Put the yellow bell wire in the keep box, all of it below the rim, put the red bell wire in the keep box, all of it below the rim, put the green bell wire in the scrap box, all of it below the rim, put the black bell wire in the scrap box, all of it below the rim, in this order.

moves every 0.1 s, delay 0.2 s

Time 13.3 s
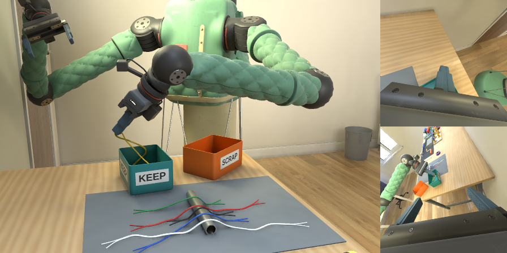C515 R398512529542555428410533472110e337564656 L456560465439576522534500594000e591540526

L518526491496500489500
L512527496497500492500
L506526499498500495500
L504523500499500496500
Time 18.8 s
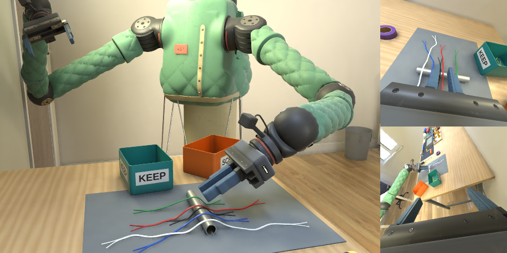C515 R398512528542555428410533472110e338564655 L503576415418553480476500597020e612552536

L490511499
L494509499
L497505500
hold
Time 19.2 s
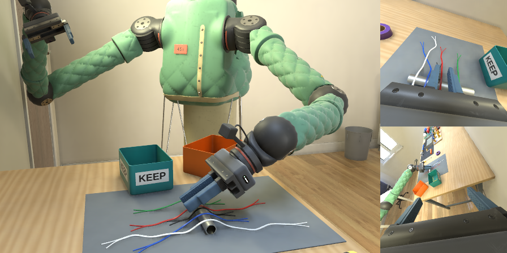C515 R398512528542555428410533472110e337564655 L495581413419553476472500596020e606554535

hold
L500498501500500500480
L500498501
hold
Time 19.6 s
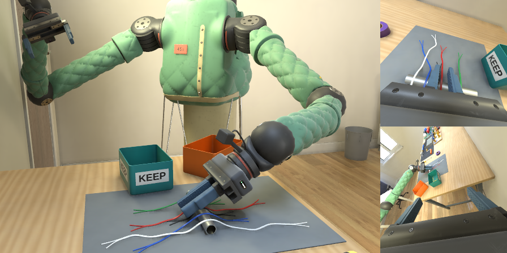C515 R398512529542555428410533472110e337564656 L494583413419553476472500596020e605555535

hold
hold
hold
hold
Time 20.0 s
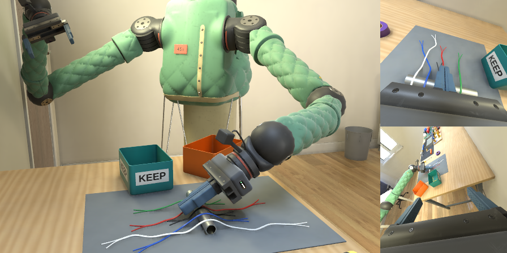C515 R398512529542555428410533472110e337564656 L494583413419553476472500596000e605554535

hold
L501498501
hold
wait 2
L501485502
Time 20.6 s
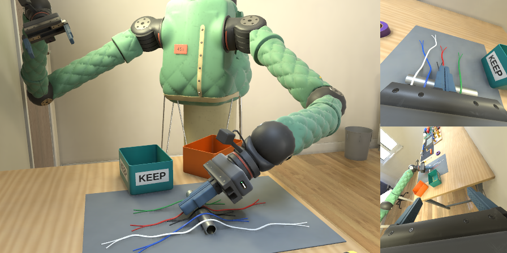C515 R398512529542555428410533472110e337564656 L495583413419553476472500596000e605554535

L500470502
L499456502499500500500
L498450503
L498443504
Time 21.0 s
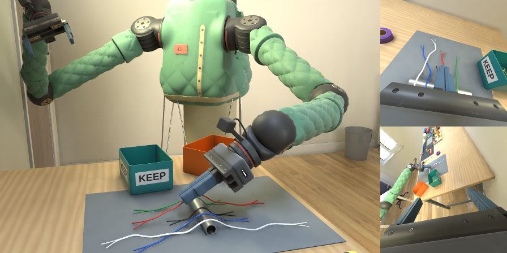C515 R398512528542555428410533472110e337564655 L495575413419553476472500596000e607552534

L496442504
L495441505
L493443506
L484448512500500499500
